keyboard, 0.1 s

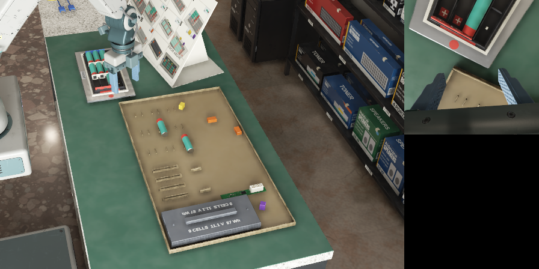R -190 1038 1433, 1 100 1, 64 -1 77, 75. Base. Camera 1105, 2 65 76, 100 -4 0

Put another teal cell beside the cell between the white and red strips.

> d8 s10 e9
